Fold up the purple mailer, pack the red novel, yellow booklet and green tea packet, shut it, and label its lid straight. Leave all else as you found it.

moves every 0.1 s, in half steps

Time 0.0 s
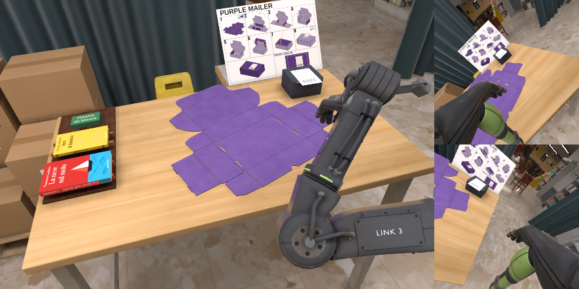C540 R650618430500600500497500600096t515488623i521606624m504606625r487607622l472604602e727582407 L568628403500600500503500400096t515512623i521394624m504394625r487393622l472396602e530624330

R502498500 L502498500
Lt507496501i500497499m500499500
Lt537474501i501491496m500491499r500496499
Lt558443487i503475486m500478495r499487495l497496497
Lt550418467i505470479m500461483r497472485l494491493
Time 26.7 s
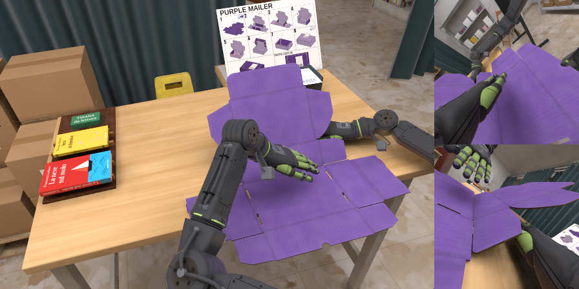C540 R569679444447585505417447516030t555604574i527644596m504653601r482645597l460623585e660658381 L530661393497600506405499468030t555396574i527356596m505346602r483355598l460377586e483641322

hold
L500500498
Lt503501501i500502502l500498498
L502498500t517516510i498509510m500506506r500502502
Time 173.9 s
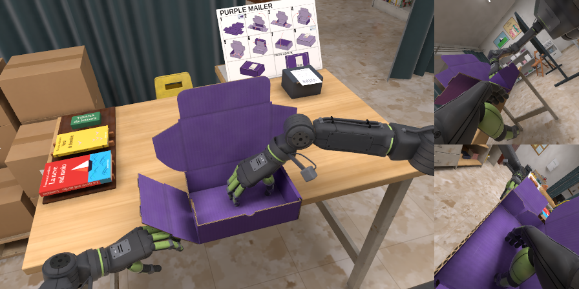C540 R514667389496599510403499475071t513504624i522591625m504589625r487589622l472591609e612626381 L459674351552581529429559461061t515492625i521415626m504416626r487414622l472412609e439634265

L521436526492508517500
L520442534492512517500m500497500
L521450544495514513500
L521458548497516508500
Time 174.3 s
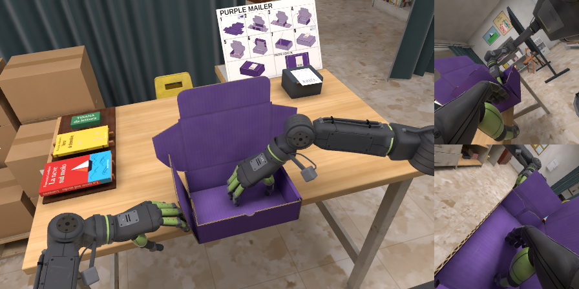C540 R514667389496599510403499475071t513504624i522591625m504589625r487589622l472591609e612626381 L463662358545587521421550465061t515492625i521415626m505416625r487414622l472412609e439637273

L515474533m499497500
hold
L502500504
Lm499495501
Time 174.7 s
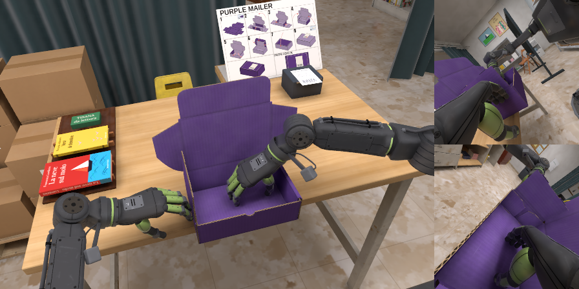C540 R514667389496599510403499475071t513503624i522590625m504589625r487589622l472591609e612626381 L464658362545587518419548468061t515492625i521415626m504417625r487414622l472412609e440639279

L504498504502502498500m499494501
L509484509505506487500
L516468514507510475500
L530464515509510471500m500493500
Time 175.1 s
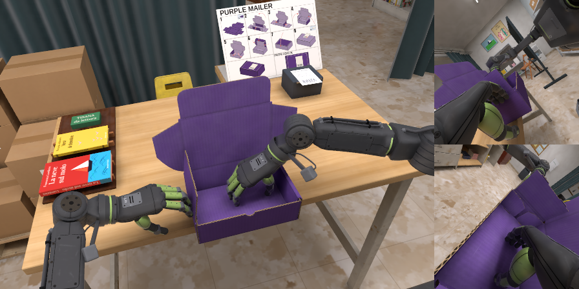C540 R514667389496599510403499475071t513503624i522590625m504589625r487589622l472591609e612626381 L466655363553582519422557472059t515492625i521418625m503416625r487414622l472412609e440641282

L542470514509508475500m500493500
L549480511514510478500i500493500m501492501
L553490510518512482500i500490500m501492501e512534515
L549500509516512496500i500491500
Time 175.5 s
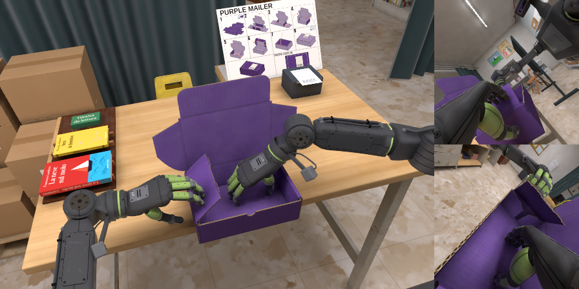C540 R514667389496599510403499475071t513503624i522590625m504589625r487589622l472591609e612626381 L475649366567571523431571484063t515492625i521417625m504410626r487414622l472412609e442646286

L541506508506510515500m500502500
L531510509494506537500m500505500
L525516509485500550500i501499500m500505500
L518526514479492550500t500499500m499500500r500503500l500503500
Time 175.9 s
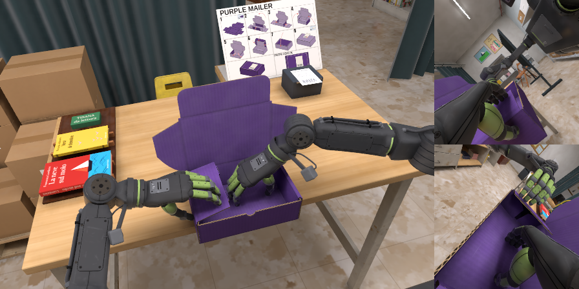C540 R514667389496599510403499475071t513503624i522590625m504589625r487589622l472591609e612625381 L482651367551584517416553487065t515492625i521411625m504413625r487414622l472412609e442644290

L512532517476486541500t500493500i500504501m499500500
L507522513484490524500t500492500
Li499504500
Lm500502500
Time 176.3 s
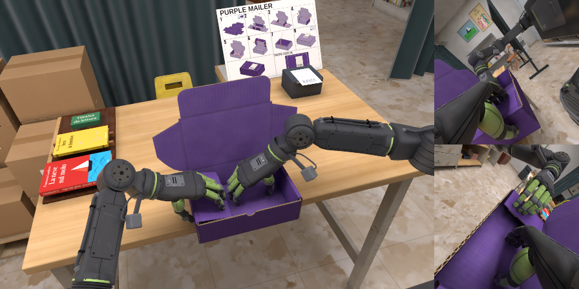C540 R514667389496599510403499475071t512503624i522590625m504589625r487589622l472591609e612626381 L482655368533594509409534476063t515491625i521413626m504412625r487417622l473415609e442642293

hold
L502504504498500500500i500502500
L500508504498498504500
L502512502497498508500
L502516502496498517500
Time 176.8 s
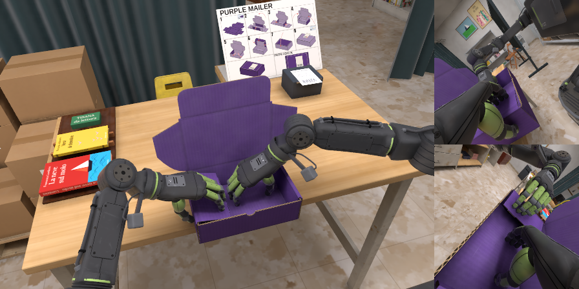C540 R514667389496599511403499475071t512503624i522590625m504589625r487589622l472591609e612626381 L482656368530595509408531475061t515489625i521413626m504412625r487417622l473415609e442641293

L504520504494500523500m500503500
L502524504493500525500
L500526504493500525500t500495500i500504500m500504500r500502500l500503500
L498522502494500523500t500494499i500505500r500503500
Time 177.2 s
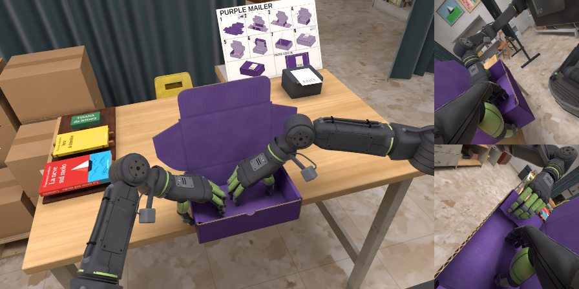C540 R514667389496599510403499475071t512503624i522590625m504589625r487589622l472591609e612625381 L482660368513599504404513474056t515486625i521415626m504415625r487417622l473416609e443640296

L496520500496500519500i500505500m500503500r500504500l500504500
L496516500497500512500t500495500i500505500m500504500r500504500l500503500
L496514500497500508500t501495500r500504500l500504500
L496512502497500506500t501495500i500504500m500503500r500504500
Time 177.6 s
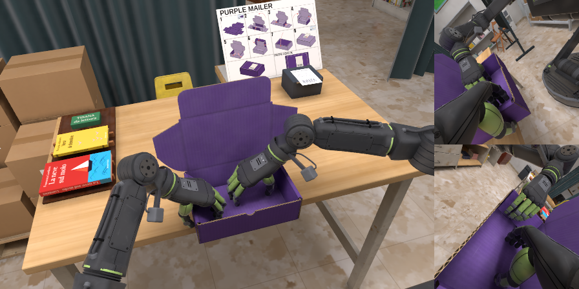C540 R514667389496599510403499475071t512503624i522590625m504589625r487589622l472591609e612625381 L480664368503600501404503474045t515480624i521420625m504419625r487422622l473420609e443639297

L496510502498500504500t500495500i500504500m500503500r500504500l500504500
L496508500i500505500m500503500r500502499
L496506500500500502500t500495499i500505500m500504500r500502499l500504500
L494508501t500493498i500506499m500504499l500504500
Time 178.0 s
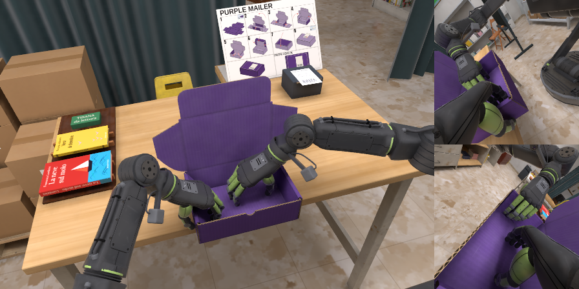C540 R514667389496599510403499475071t512503624i522590625m504589625r487589622l472591609e612625381 L479665368501600501403501474037t515476624i521424626m504423625r487425621l473425609e443640297

L494508501t501492498i500506499m500504499
L494506501t500493499i500506499m500504500l500502500
L496502500500500498500t500494499i500506499m500503500r500501500l500502500
L496500500t500493499i500507499m500503500
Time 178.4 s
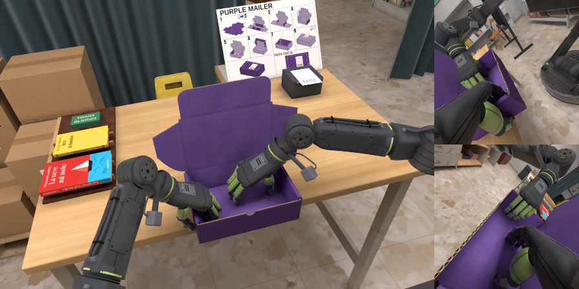C540 R514667389496599510403499475071t512503624i522590625m504589625r487589622l472591609e612625381 L478667367501600501403501474028t515470623i521428625m504427625r487426621l473428609e443640296

L496500500500500498500t501492498i500508499m500504499l500502500
L496500500500500496500t501492498i500509499m500505499r500501500
L496500500t501491498i499510498m500506499l500502500
Lt501490498i499511498m500506499r500501500
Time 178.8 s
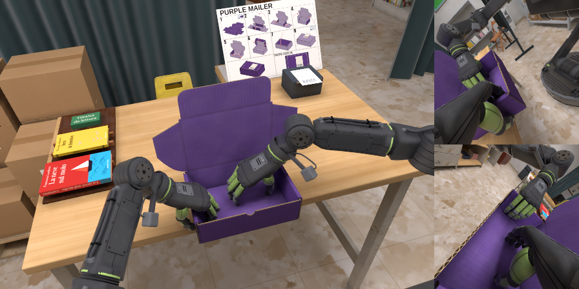C540 R514667389496599510403499475071t512503624i522590625m504589625r487589622l472591609e612625381 L477667367503600501404503474025t515468623i521428625m504428625r488427621l473430609e443640295

L496500500500500500500t501489497i499512497m500507498r500501500l500502500
Lt501488496i500513497m500508498r500502500
L498500502t501487496i500514497l500502500
Lt502486496i500515497m501509498r500502500
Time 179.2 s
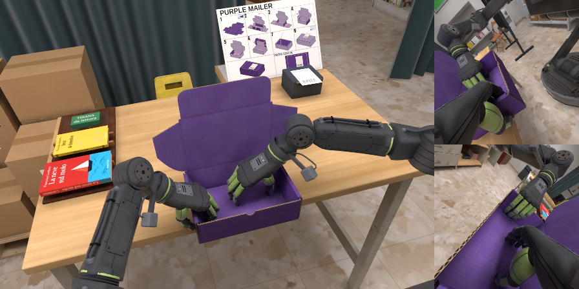C540 R514667389496599510403499475071t512503624i522590625m504589625r487589622l472591609e612625381 L477666367504600501403504474023t515467623i521429625m504429625r488429621l473432609e443640295

Lt502485495r500502500
Lt502483494i499515496r500502500
Lt502482494m500509497r500502500
L496500500500500498500t502480493i499517496m500510497r500503500l499501500
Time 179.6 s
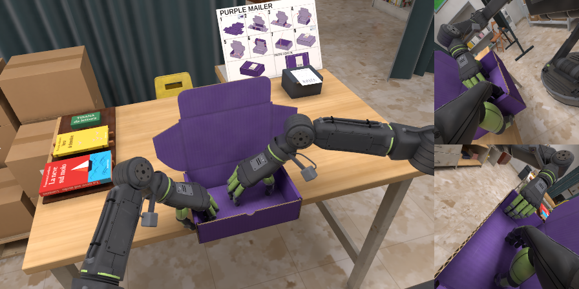C540 R514667389496599510403499475071t512503624i522590625m504589625r487589622l472591609e612625381 L477666367504600501403504474021t515467623i521430625m504430625r488430621l473433609e443640295

L496498500503500494500
L498494502505500487500t502479492i500517495m500510497r500503499l500502500
L498492502505500485500t502479492i500517495m500509497r500503499l500502500
L500492502502500484500t503478491m500508497l500503500e497498488
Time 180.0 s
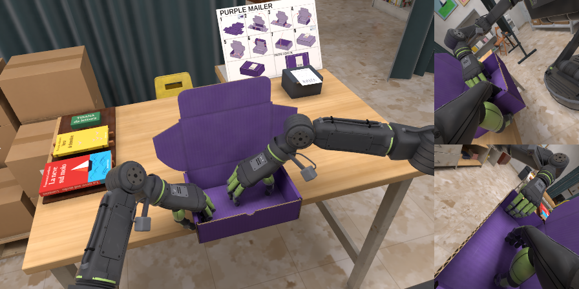C540 R514667389496599510403499475072t513503624i522590625m504589625r487589622l472591609e612625381 L476666367511599503404511474012t515463622i521436625m504436624r488434620l473435609e442641293

L500490502502500484500t503477490i499515495m500508497r500502500
L502488502505500485500t503476489l500503500
Lt503476489
Lt503476489i500511496m501505499r500502500l500502500
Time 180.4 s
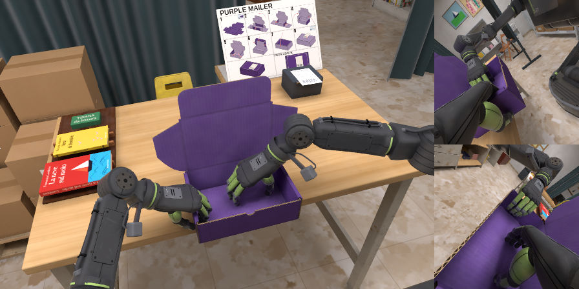C540 R514667389496599510403499475072t513502624i522589625m504589625r487589622l472591609e612626381 L476666367519598506406520474005t515461622i520442623m504441623r488435620l472438609e442641291

Lt503476489
Lt503475489
L506492501498500502500m500504499r500502500
L508494503495500515500t503474488i500511496m500505498
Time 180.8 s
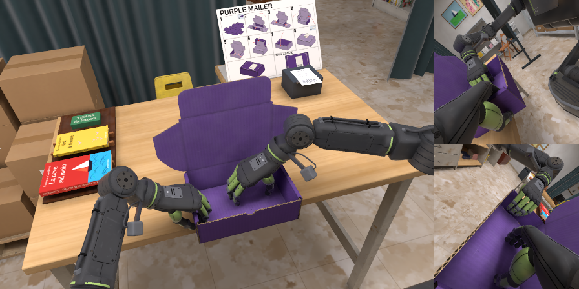C540 R514667389496599510403499475072t513502624i522589625m504589625r487589622l472591609e612626381 L476666367517598505405518474004t515461623i520442624m504441623r488438620l472438609e442641291

L510498503493500527500
L510500503493500533500m500506498r500501500l500501500
L510502503492500535500r500501500l500501500
L510506503492500535500
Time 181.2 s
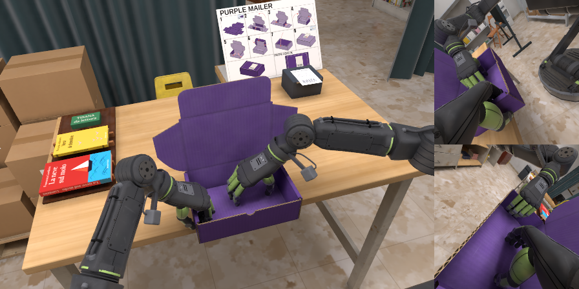C540 R514667389496599510403499475071t513503624i522590625m504589625r487589622l472591609e612626381 L476666367494600499404494474004t515461623i521443624m504442623r488439620l472439609e442639296

L508508503491500531500t503474488r500502500l500501500
L506508503494500519500l500501500
hold
Li499509497r500501500l500501500
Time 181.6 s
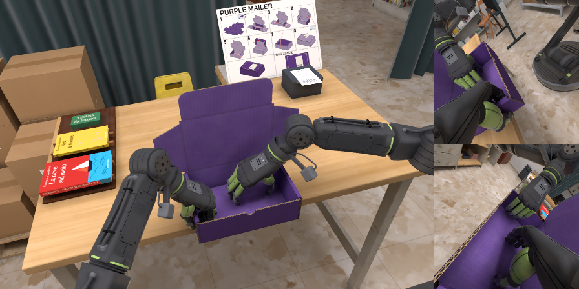C540 R514667389496599511403499475071t512503624i522590625m504589625r487589622l472591609e612626381 L477666367484599496405483474004t515462623i520443623m504443623r488441620l473441609e443637300

hold
L502506502t502481493i500506498m500503499
L502504502t500496499i500502500m500501500
L500494502500502496500t500501500i501499500m500498500r500498500l500498500
L496476502505504475500t500503499i500496500m500496500r500496500l500495500
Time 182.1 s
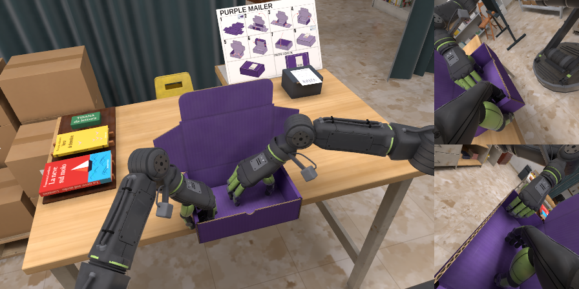C540 R514667389496599510403499475071t512503624i522590625m504589625r487589622l472591609e612626381 L477665367487599497404487475008t515465624i521442624m504441623r488440620l473440609e443637300

L492450505510504461500t500508499i500493500m500493500r500492500l500492500
L491424507508500465500t500510500i500489501m500492501r500493501l500491500
L486416516503498476500i500493501m500494502r500495501l500493500
L470432535503498486500t500504501i500497501r500497501
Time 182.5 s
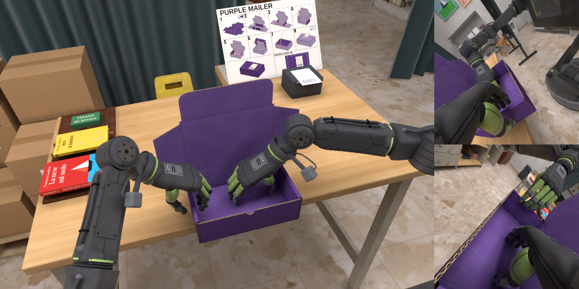C540 R514667389496599510403499475071t512503624i522590625m504589625r487589622l472591609e612626381 L474650370511599503404511474026t515474624i521432625m504433624r488433621l473430609e443636299

L463458546501500492500
L475488531500500496500m500499500
L491510511m500499500
L498518502e497502490
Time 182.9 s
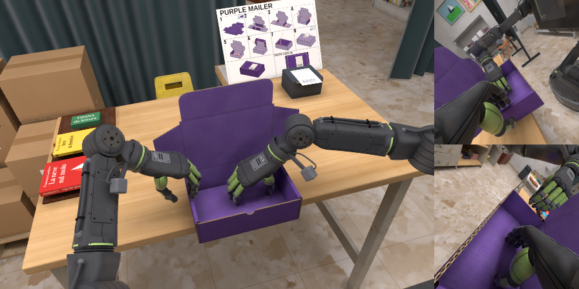C540 R514667389496599510403499475071t513503624i522590625m504589625r487589622l472591609e612625381 L470648375514599503404514474027t515475624i521432625m504432625r488431622l473429609e445634306

L500520502
L502518502
L500524502500500500500
L500530502i500499501m500499502
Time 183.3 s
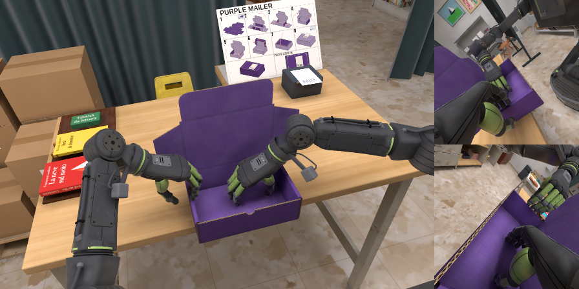C540 R514667389496599511403499475071t512503624i522590625m504589625r487589622l472591609e612625381 L470650375515599505405516475026t515475624i521433625m504433623r488431622l473429609e445635304

L498534502i500498501
L498532502m500498503
Lm500497504
Li500497501
Li501496501
R504518504t503507501i500496501m500496500r500493500l500493501 L496522502m500496505
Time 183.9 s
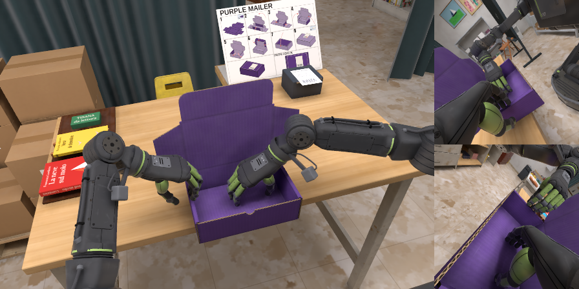C540 R514667389496599511403499475071t512504624i521591625m504589625r487589622l472591609e612625381 L470650375516599506405517475026t515475624i521433625m504433623r488431622l473429609e445635304

R508494497t504518500i499490501m500494500 L494490501
R509462489498500496500t504530497i499483500m500491499 L494462497494494505500i500497501
R512418481492496497500t504533494i500481499m500491499r500497500e500456498 L493450491494478505500i499500500
R524392475488492497500t503528492i500482497m500487498r500492500l500492500e502448498 L492454479496458504500i499502499m500502498e481482456
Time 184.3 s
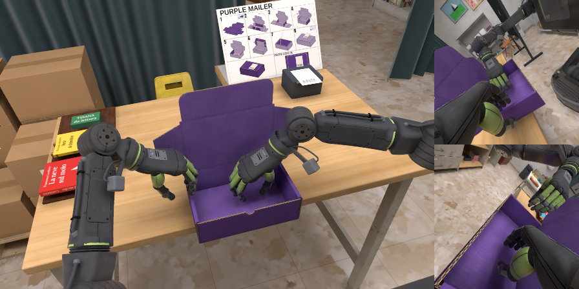C540 R515659387498600507403500474031t516531622i520575625m504580624r487582622l472584610e613621381 L468644375514599504406514468030t515475624i521429626m504429628r488431622l473429609e444633304

R546402479488488497500t499490502i501500500m500499501r500493500l500493500e518462500 L487470471496442502500e472480427
R568426493490484499500t498482505i500502501m500497501r500495499l500492500e540478502 L483480470496432502500m500502498
R595462508492478503500r500495499e563508505 L483492472494430501500
R594484516494478505500m500496500e569518503 L488490477496440500500
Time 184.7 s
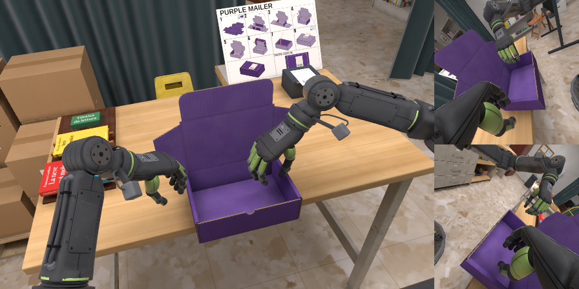C540 R529643385498600500407498463034t515524624i521572625m504574625r487574621l472575610e621616381 L464640369509599506431511428028t515475624i521432625m504432626r488431622l473429609e439629286

R555500510m500497500 L497494488498468500500
R516502502500496500500 L500498496
hold
hold
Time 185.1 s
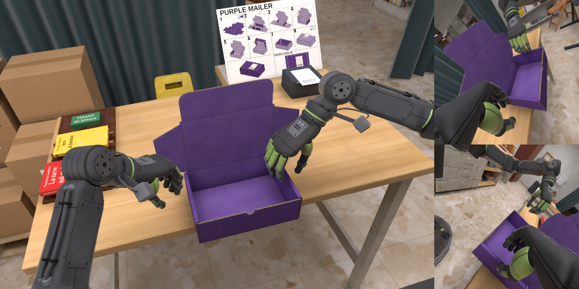C540 R536643386497600499410497458034t515522624i521572625m504571625r487572621l472574610e626618381 L463639367509599506442510419028t515475624i521432625m504432626r488431622l473429609e439628282

hold
R504502498 L502496496500496500500
R506526499 L495492486498470502500
R508552501500498500500 L487488475494442503500
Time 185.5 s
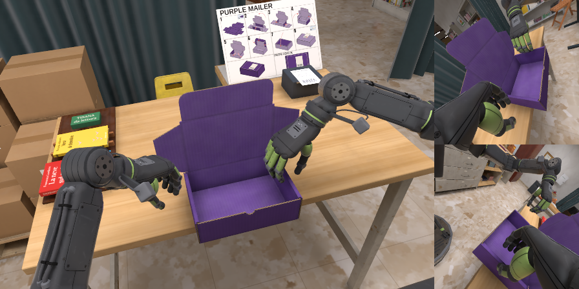C540 R536646387497600499409497458034t515522624i521572625m504571625r487572621l472574610e627619382 L462639366508600506450509414028t515475624i521432625m504432626r488431622l473429609e438627279

R508564501 L485484469494428503500
R508562501 L483486470494426503500
R506540499 L481488472494426503500
L481492474496426500500
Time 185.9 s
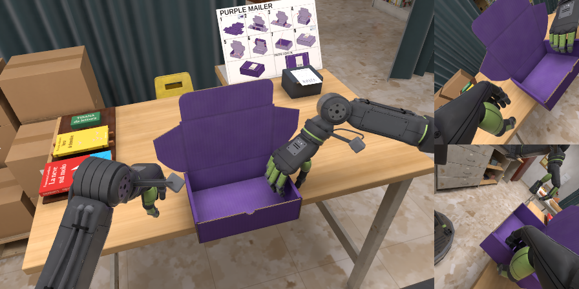C540 R537658387497600499410497457034t515522624i521572625m504571625r487572621l472574610e629626382 L458636360503600504500504400028t515475624i521432625m504432626r488431622l473429609e438624270

L483510474496428500500
L481534472494428503500
L481548472494428503500
R502498500 L483548476496434500500
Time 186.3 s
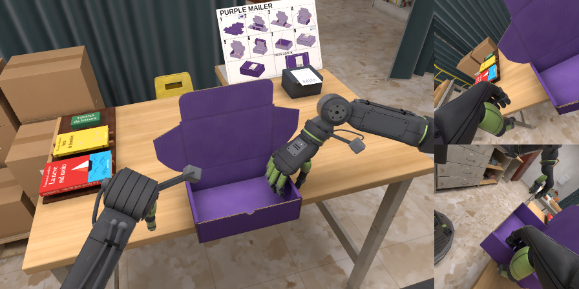C540 R537658387497600499410497457034t515522624i521572625m504571625r487572621l472574610e629626382 L454642354500600501551501414028t515475624i521432625m504432626r488431622l473429609e438624268

L490528485498458500500
hold
hold
hold
